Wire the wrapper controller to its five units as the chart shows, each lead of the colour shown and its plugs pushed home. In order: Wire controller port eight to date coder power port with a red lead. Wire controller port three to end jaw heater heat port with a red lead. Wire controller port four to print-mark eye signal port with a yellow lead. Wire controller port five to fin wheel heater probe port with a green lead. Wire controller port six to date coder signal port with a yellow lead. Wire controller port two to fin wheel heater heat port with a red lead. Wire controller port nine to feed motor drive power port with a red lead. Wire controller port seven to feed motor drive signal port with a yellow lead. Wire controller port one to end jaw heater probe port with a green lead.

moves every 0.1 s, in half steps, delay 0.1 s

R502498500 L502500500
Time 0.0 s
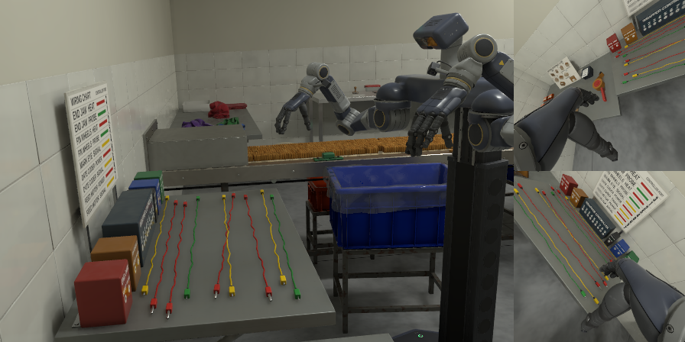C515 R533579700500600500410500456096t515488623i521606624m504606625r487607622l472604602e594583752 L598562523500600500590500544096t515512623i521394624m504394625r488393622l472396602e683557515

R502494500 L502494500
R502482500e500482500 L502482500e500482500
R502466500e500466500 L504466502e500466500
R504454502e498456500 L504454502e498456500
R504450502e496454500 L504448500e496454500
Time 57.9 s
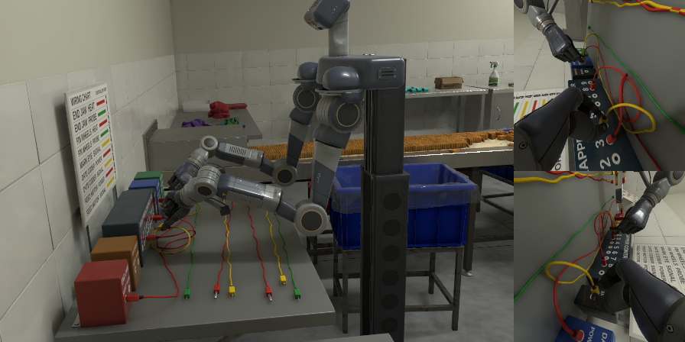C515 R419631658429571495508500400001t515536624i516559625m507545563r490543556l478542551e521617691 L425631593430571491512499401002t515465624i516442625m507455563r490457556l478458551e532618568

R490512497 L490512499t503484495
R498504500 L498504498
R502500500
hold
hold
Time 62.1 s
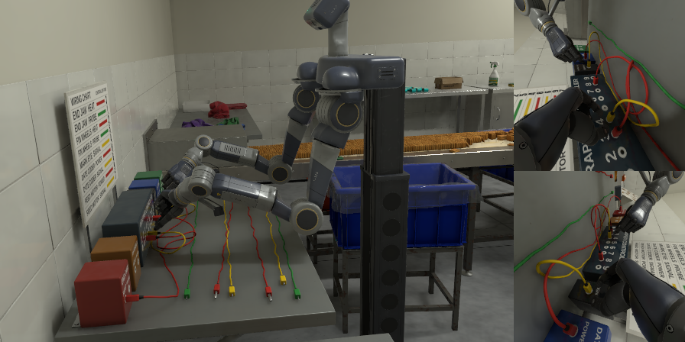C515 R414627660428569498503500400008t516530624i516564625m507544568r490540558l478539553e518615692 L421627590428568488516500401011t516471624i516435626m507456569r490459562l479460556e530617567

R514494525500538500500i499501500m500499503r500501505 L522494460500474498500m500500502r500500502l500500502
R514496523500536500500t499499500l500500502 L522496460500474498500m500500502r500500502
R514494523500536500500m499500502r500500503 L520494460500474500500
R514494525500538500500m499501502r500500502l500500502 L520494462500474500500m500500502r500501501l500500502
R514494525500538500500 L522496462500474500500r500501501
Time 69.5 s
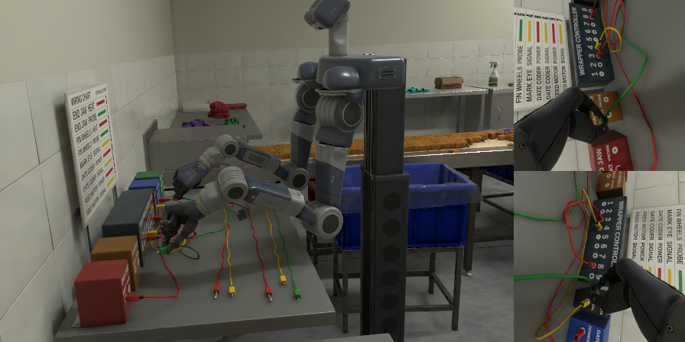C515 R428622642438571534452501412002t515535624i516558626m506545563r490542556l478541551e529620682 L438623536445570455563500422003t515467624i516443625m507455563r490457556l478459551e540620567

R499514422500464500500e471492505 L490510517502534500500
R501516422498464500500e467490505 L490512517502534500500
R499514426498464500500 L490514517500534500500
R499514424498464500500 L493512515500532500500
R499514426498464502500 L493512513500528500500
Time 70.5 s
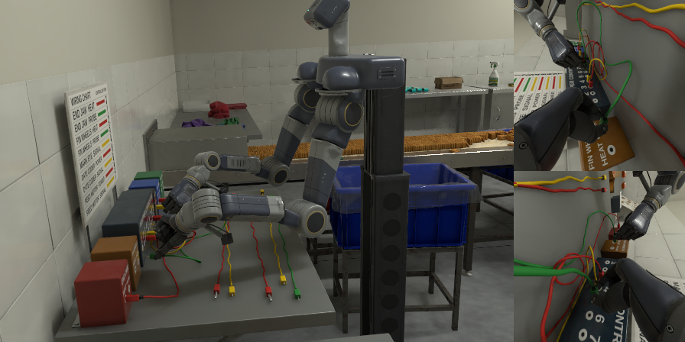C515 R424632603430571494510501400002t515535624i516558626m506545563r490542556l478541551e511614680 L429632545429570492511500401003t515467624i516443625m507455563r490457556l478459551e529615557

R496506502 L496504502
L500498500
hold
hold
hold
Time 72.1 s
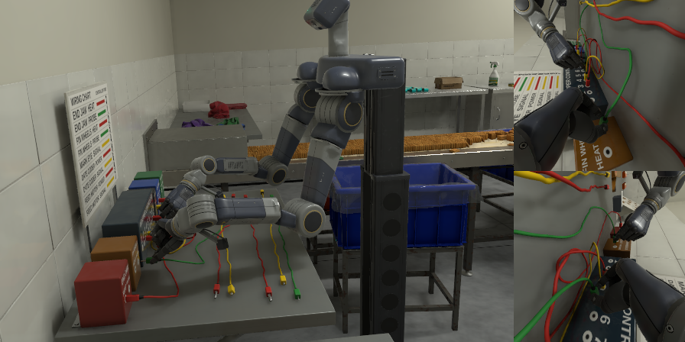C515 R422635603430571493510501401002t516535624i516558626m506545563r490543556l478541551e510613680 L427634545429570493510500401003t515467624i516444625m507455563r490457556l478459551e528615557

hold
hold
hold
R494494499 L498498502500498498500
R488492497500498498500 L492498503500498496500
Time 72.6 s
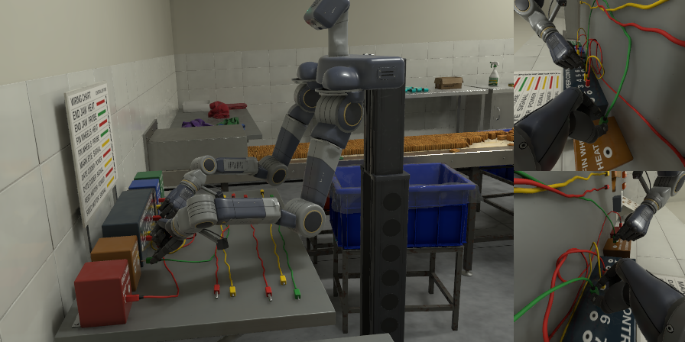C515 R422634603430571493510501401002t516535624i516558626m506545563r490543556l478541551e510613680 L427634545429571493510500401003t515467624i516444625m507455563r490457556l478459551e528615557

R488494499 L490498503
R490498501 L490498503498498498500
R488498501 L488498501
R486498501 L488498499
L490498499
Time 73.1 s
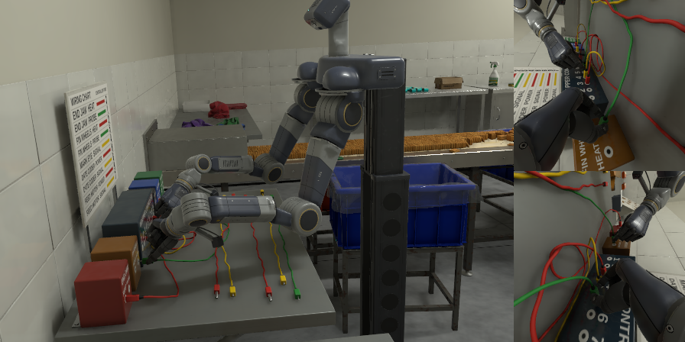C515 R418634602431572493511501401002t517535624i516558625m506545563r490543556l478541551e507611679 L424634545431572491512499401003t515467624i516444625m507455563r490457556l478459551e525613556

R492500503
hold
hold
hold
L498496500500500502500
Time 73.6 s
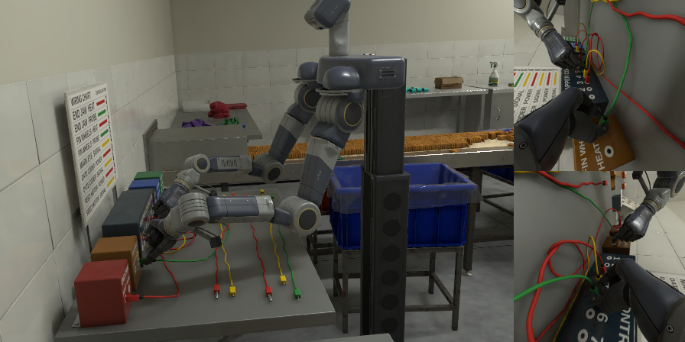C515 R418634602431572492511501401002t517535624i516558625m506545563r490543556l478541551e506610679 L423634545431572491512499401003t516467624i516444625m507455563r490457556l478459551e524613556

Rt500516494
Rt500523491i504478490 Lt502477491i504521491
R496500504500500500500t501527488i505474487 L496498500500502500500t503473488i505525488
R494500503500498500500t502527488i505473487 L494498497t503471488i505526488
R492500503 L492498497500502502500
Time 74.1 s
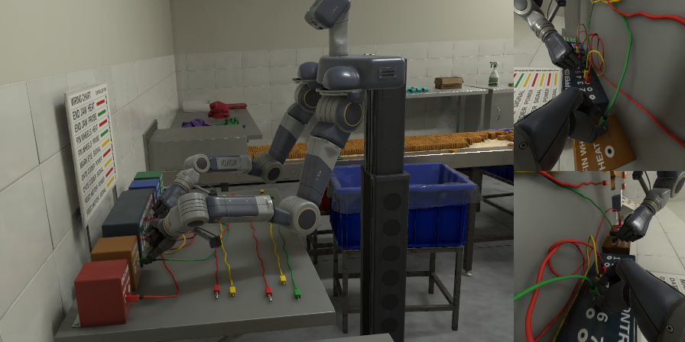C515 R417634602431572492512501401001t517535624i517558625m506545563r490543556l478541551e505610679 L423634545431572492511500401002t516466624i516444625m507455563r490457556l478459551e524612555

R488500503 L488498497i505527487
R482498504500498502500 L484498497
R477498506500494502500 L480500496500504500500
R473500508500490502500 L477500492500512502500
R471502505500498502500t499527488 L476498494500504502500
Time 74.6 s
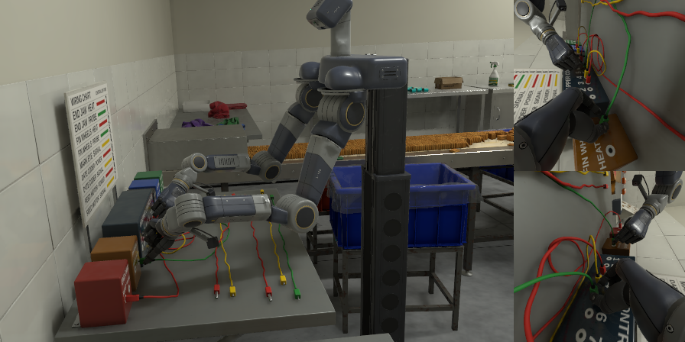C515 R417633602431572489517501401001t519535624i516558625m506545563r490543556l478541551e503609679 L422634545431573495507500400002t518466624i517443626m507455563r490457556l478459551e521611554

R474502502500514502500 L480500498500488502500t500473488
R482500502500516502500 L484500501498486502500
R484500505498502502500 L484498497498498502500
R481500506498496502500 L484498495500504502500
R481500506500498502500t500528488 L484500497500502504500
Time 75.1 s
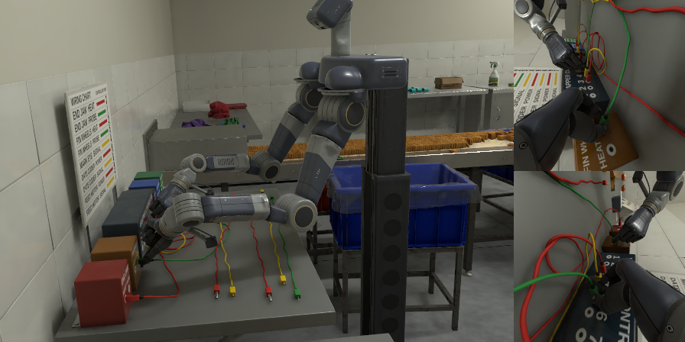C515 R415634602431572490514500401001t519535624i516557625m506545563r490543556l478541551e503608679 L421634545432573494509500400002t518466624i517443625m507455563r490457556l478459551e521610554

hold
L484498497
hold
R486500505t500514495i503486495 L488498497t500486495i502515494
R494498503t499500500i500499500 L494498499t499500500i500501500
R498498504t500499500i500501500 L498498500t500501500i500499500
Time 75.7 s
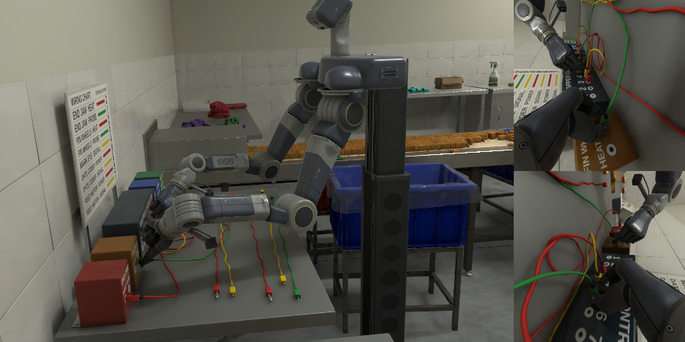C515 R415633602431572490515500401002t520535624i517558625m506545563r490543556l478541551e503608679 L421634545431572495508500400002t518467624i517443626m507455563r490457556l478459551e521610554

R502500504t500498500i499502500 L502498500t500502500i500497500
R506498503t499497500i499503500 L506498501500500500500t500503500i500497500
R508494503t498495500i499505500m500500502r500499502l500499501 L508494503t499505500i499493500m500500502r500501502l500501501
R512482505t497496500m500500504r500498504l501497503 L514482503500498500500t498503500i498494500m500502507r500503503l501503503
R519466510500504500500t497498500m500499504r500499503l500498505 L522466502500492500500m500502507r500502506l500502505
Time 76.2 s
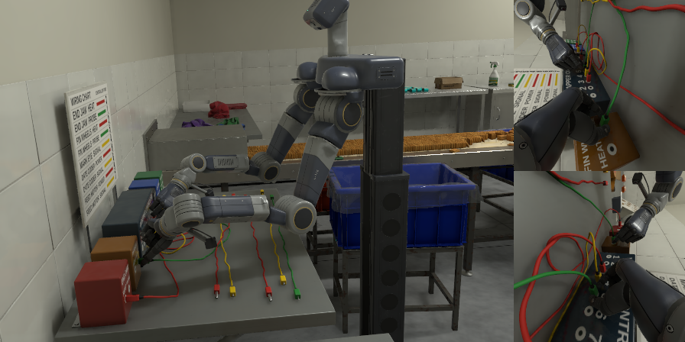C515 R416633602431571490514501401009t518530624i515563626m506545564r490542557l478541552e504609679 L421633545431572494508500400011t518472624i517437626m507455564r490458557l478459552e522611554

R522464520500510500500m500499507r500499506 L526464498500484500500t498500500i499499500m500502505r500501504
R519476534500514500500m500500504l500500502 L527476494500474500500m500501503l500500502
R516488550500522500500t499500500m500501504r500499505l501500502 L523486492498466500500m500500502r500500502l501500502
R514492564500530500500m500500502r500500502 L519492492498466500500m500500502
R514494568500532500500m500500502r500500502l500500502 L517492491500466502500m499500502r500500502l501500502
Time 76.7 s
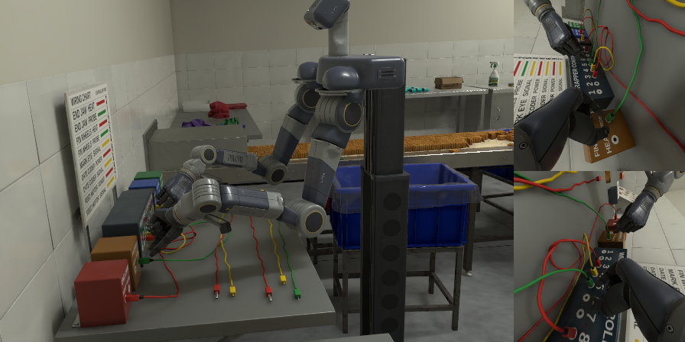C515 R420626611430571500500500400011t515528624i515565626m506544571r490540565l479539557e510613682 L428627543434572478530499405011t516472624i515434626m507458571r490460562l479461557e529615558

R514496564500530500500m500500502l500500502 L517494489500464502500m499500502r500500502l500500502
R513496561500528500500m500500502 L519494490500462500500m500499502r500500502
R513496559502528500500 L519494490500462500500r500500502
R513494559502528500500 L519494488498462502500m500499501
R513494561500530500500 L519496488498462502500
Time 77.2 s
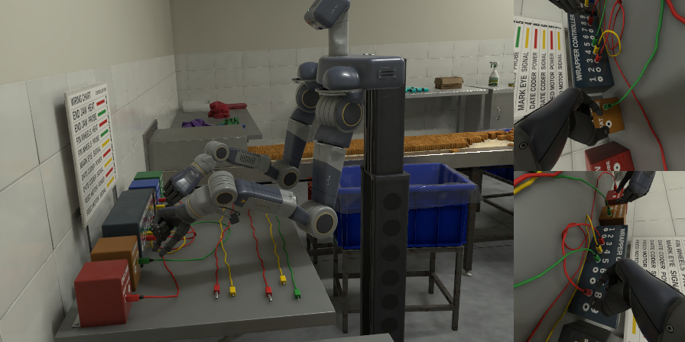C515 R424625630433571520472500404011t515528624i515565626m506544574r490540566l479539559e521618683 L433625538445572457562500421012t516472624i515434626m507457574r490460566l479461559e537619565

R514496566500532500500 L521496488498462500500
R516498570502532500500 L525498488500462500500
R519498574502534500500 L531500487500462500500
R525500577500536500500 L534500483498462502500
R531504579500536500500 L538504483498464500500
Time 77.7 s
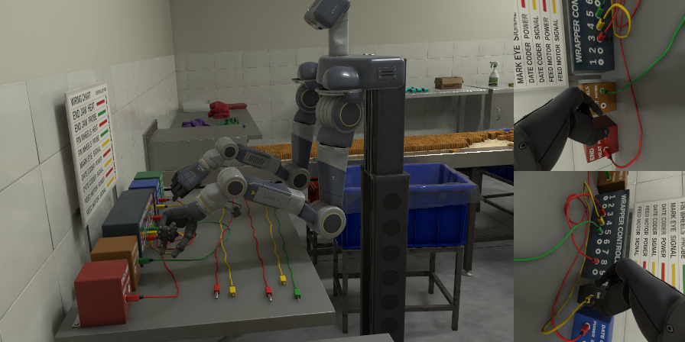C515 R429625650442571540444500417011t515528624i515565626m506544574r490540566l479539559e531621683 L440625534465571439586499449012t516472624i515434626m506457574r490460566l479461559e544621570

R535508581502538500500 L544506482500466500500
R539510582502538500500 L548508482500466500500
R545512582500538500500 L552510483500468500500
R549516583500538500500 L556514483500472500500
R549518585502538500500 L558516481498476500500
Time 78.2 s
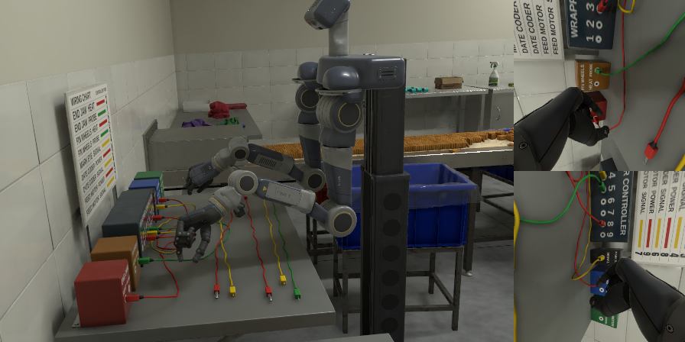C515 R440628673460572557418500443011t515528624i515565626m506544574r490540566l479539559e545622682 L454628528485571431598500479012t516472624i515434626m506457574r490460566l479461559e552622574

R551518585502538500500 L560516483498478500500
R551516585502538500500 L560516483500478500500
R549518585500538500500 L560516481500478500500
R549518585500538500500 L560518481500478500500
R544514572502532500500 L552514485498480500500
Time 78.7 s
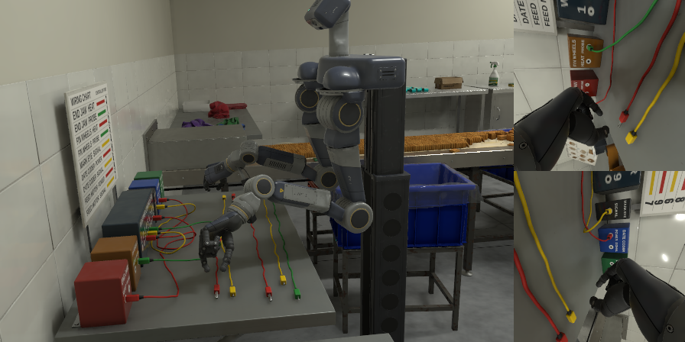C515 R454633697483571568403500476011t515528624i515565626m506544574r490540566l479539559e559621679 L471633523500571429600500500012t516472624i515434626m506457574r490460566l479461559e564622578

R531510553502524500500 L539510489498486500500
R519506536500516500500 L525506492500492500500
R510504519500508498500 L514504495500494500500
R505502507
R504500502
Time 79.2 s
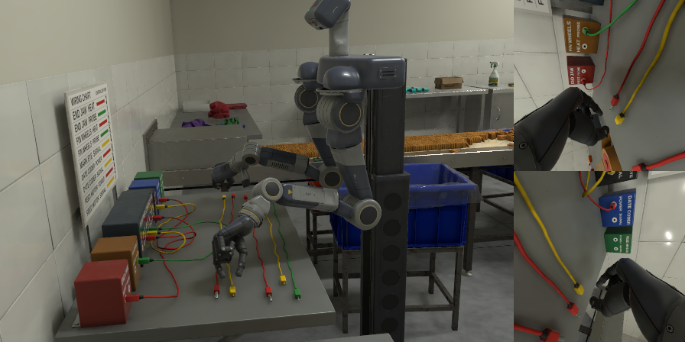C515 R461635709495571570400500493011t515528624i515565626m506544574r490540566l479539559e563620677 L479635520507570429599500511012t516472624i515434626m506457574r490460566l479461559e571620581

hold
hold
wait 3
R500500498 L502500498
hold
hold
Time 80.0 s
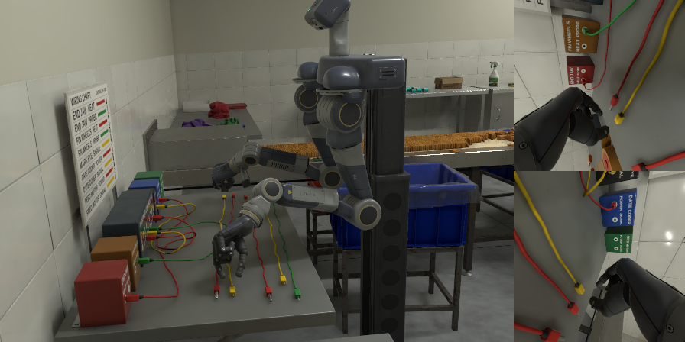C515 R461635708495571570400501492011t515528624i515565626m506544574r490540566l479539559e563620677 L479635520507570429599500511012t516472624i515434626m506457574r490460566l479461559e571620581

hold
R504518500500500502500 L504520500502500500500
R504538498 L506538501
R504540500 L506540501
R502532500 L502532500
R502520500 L502522502
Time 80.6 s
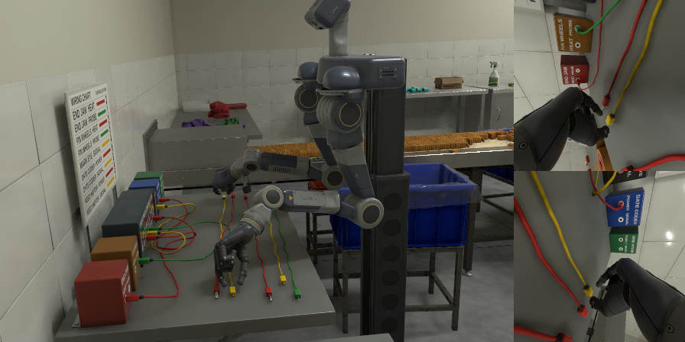C515 R461642708495571570400500493011t515528624i515565626m506544574r490540566l479539559e566620677 L479642520508571430599500511012t516472624i515434626m506457574r490460566l479461559e573620582

R500510500 L502510500
L502502500
hold
hold
hold
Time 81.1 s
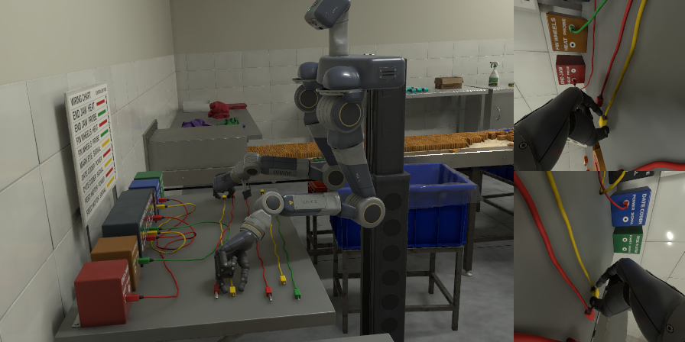C515 R461645708495571570400500492011t515528624i515565626m506544574r490540566l479539559e566619677 L479645520507571430599500511012t516472624i515434626m506457574r490460566l479461559e574620582

Rt500504500i501495500 Lt499496500i500506500
Rt500505500i501494500 Lt499495500
Ri501494500 Lt500495500i501507500
Rt500504500i500494500 Lt500495500i501507500
Rt500504500 Lt500495500i501507500
Rt500504499i500495498 Lt500497499i500505498
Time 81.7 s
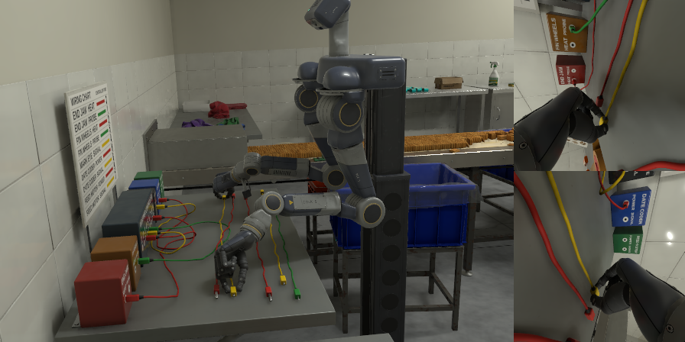C515 R461645708495571570400500492004t515533625i516559626m506544574r490540566l479539559e566619677 L479645520507571430599500511003t515467625i516441627m506457574r490460566l479461559e574620582

Rt501510497i502490496m500500498r500500497l500501498 L502500500t501490496i501511495m500500498r500500498l500499499
Rt501515494i503485493m500500497l501500497 Lt502484494i503515493m500500497r500500497l501500497
Rt501516494m500500497r500500497l501501497 Lt502483494i503515494m500500497r500500497l501499497
Ri502484494m500500497r500500497l501501498 Li503516494m500500497r500500497
Rt502516495m500500497r500500497l500500498 Lm500500497r500500497l501500498
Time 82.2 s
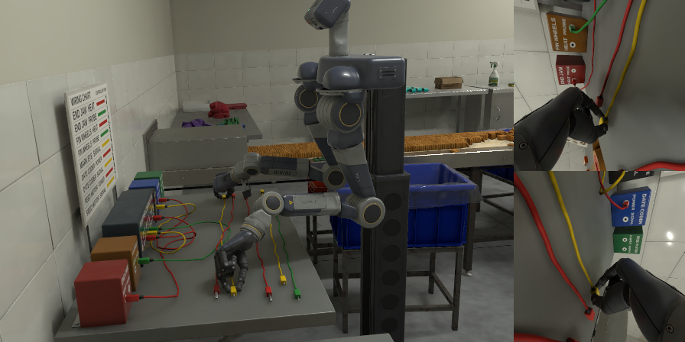C515 R461645708495571570400500492001t515534624i516558625m506544571r490540563l479540556e566619677 L479645520507571430599500511002t515466624i517443626m506457571r490460563l479460556e574620582

Rm500500497r500500497l500500498 Lm500500497r500500497l500500498
Rm500500497r500500497l500500498 Lm500500497r500500497l500500498
hold
R502494500m500500497r500501497l500501498 L502494500m500500497r500499497l500499498
R502474500 L500472502
R496450498500496500500m500500497 L495448510500504500500m500500497l500499498
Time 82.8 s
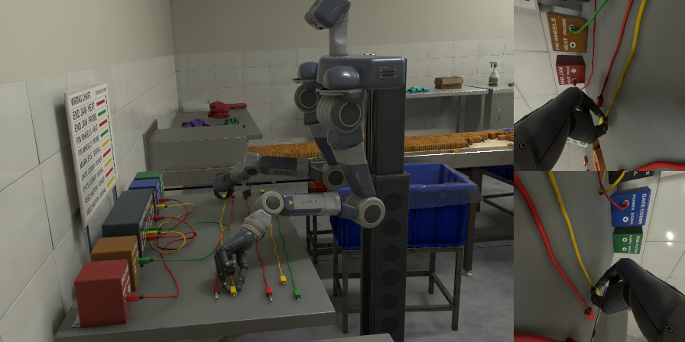C515 R461644708495571570400500493002t515534624i516557625m507544566r490541558l479540553e566620677 L479644520508571430599500511002t515466624i517443626m506456566r490460558l479460553e573620582

R483444492500488500500r499501499l500501499 L483446535500516500500
R471450487500482500500 L469454559500528500500t503485495m500499498r499499499l500499499
R467460485500480500500 L459462571500534500500
R467470487500480500500m500501499r500501499 L457468574500536500500
R467472487502478500500 L459470573500538500500r500498499
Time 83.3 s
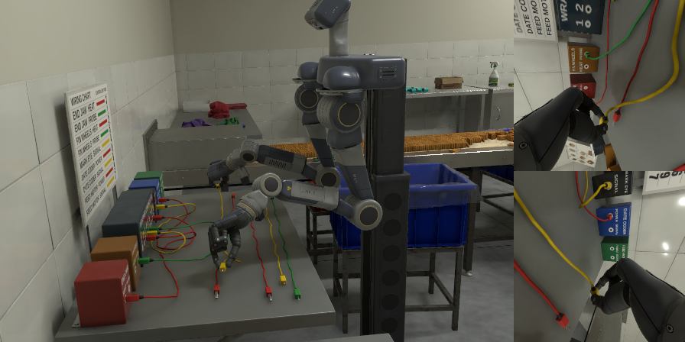C515 R455632706486571569402500481002t515534624i516557625m507544563r490542557l478542551e559621678 L472632532494571430600500492002t515466624i517443626m506455563r490459556l478458551e571620580

R467472485502478500500 L459470573502538500500
R465474485500476500500 L457474570502536500500
R465478487500474500500 L457476570500536500500
R467482487500472500500 L459480573500536500500
R467484487500470500500 L459484571502536502500
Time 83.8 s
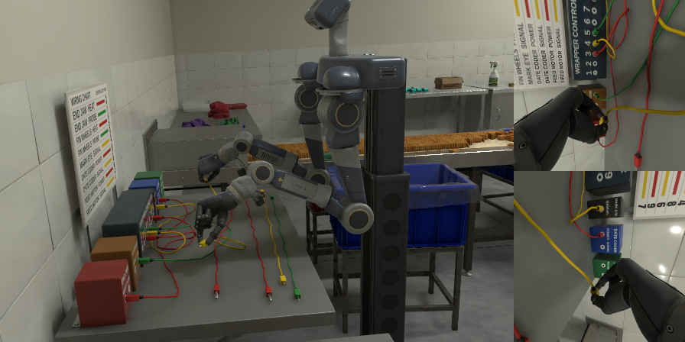C515 R444625701471570565409501459002t515534624i516557625m507545563r490542556l478542551e550622680 L459624552470571436590499457002t515466624i517443626m506455563r490457555l478458551e564622577

R469488487500466500500 L461488571502536502500
R471492487500464500500 L462490569500536500500
R473494488500464500500 L464496565500534500500
R475498490500464500500 L466500563500532500500
R477502492500464500500 L469504559502532500500
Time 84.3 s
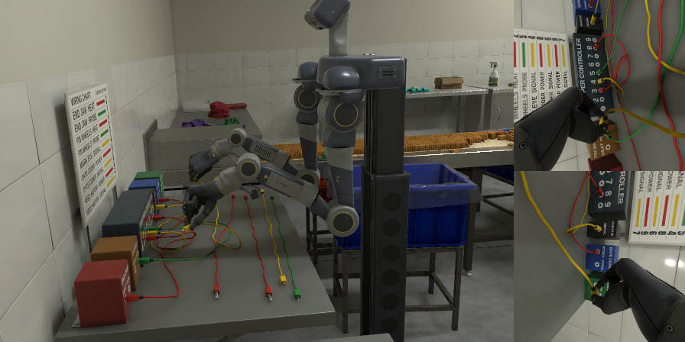C515 R434622697452570553427501432002t515534624i516557625m507545563r490542556l478542551e542622682 L447622572450571450571500430002t515466624i517443626m506455563r490457555l478458551e555622574

R477504492500464500500 L471506556502530500500
R479506492502464500500 L471508554500528502500
R481508492502464500500 L473508554500528502500
R481510492500462500500 L473510552502528500500
R480510494500462500500e465490529 L474510548502526500500
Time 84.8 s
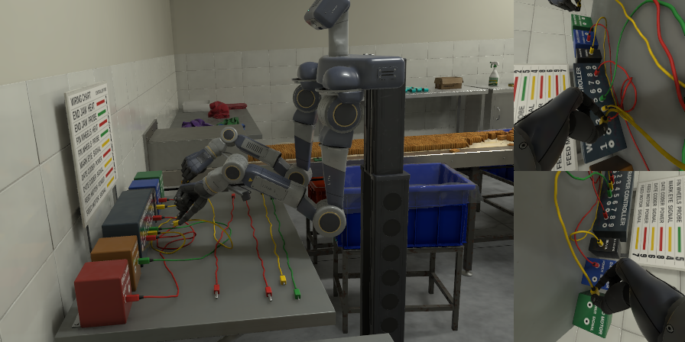C515 R427624694437570534454503411002t515534624i516557625m507545563r490542556l478542551e534621686 L437624589438571466548500412002t515466624i517443626m506455563r490457555l478458551e546622573

R480510494500464500500 L474510548500526500500
R480510494500464498500 L475510550500526500500
R481510492502466498500 L473510550502528500500
R481510492502468500500 L471512552502528500500
R478514494500468500500 L472514544500524502500
